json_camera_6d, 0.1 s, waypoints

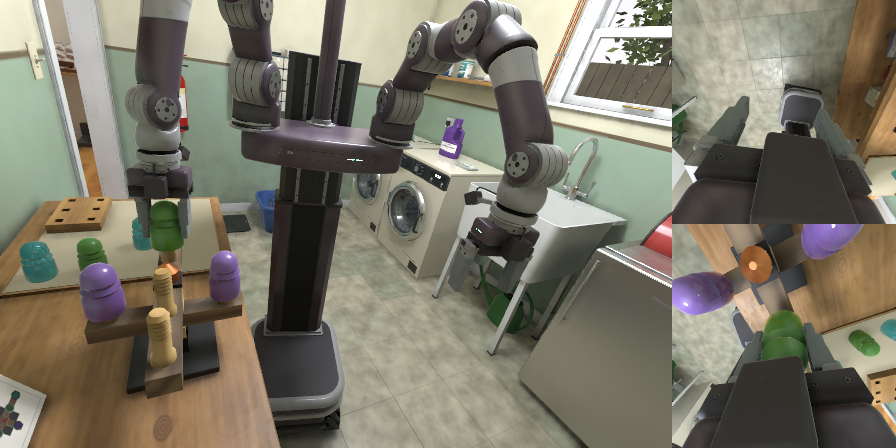R -325 11 596, -12 92 39, -97 -2 -24, 55. L 267 108 568, -15 88 45, -98 -6 -21, 94. Base. Camera 1351, 15 -88 -45
{"right": {"position": [-0.325, 0.011, 0.596], "rotation": [0.210, 0.403, -0.891, -0.971, -0.022, -0.239], "gripper": 0.055}, "left": {"position": [0.267, 0.108, 0.568], "rotation": [0.156, 0.474, -0.867, -0.976, -0.059, -0.207], "gripper": 0.094}, "base": [0.000, 0.000, 0.000]}

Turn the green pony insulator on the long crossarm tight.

{"right": {"position": [-0.326, 0.012, 0.596], "rotation": [-0.273, 0.347, -0.897, -0.955, -0.209, 0.209], "gripper": 0.045}, "left": {"position": [0.266, 0.108, 0.568], "rotation": [0.156, 0.473, -0.867, -0.976, -0.059, -0.208], "gripper": 0.094}, "base": [0.000, 0.000, 0.000]}
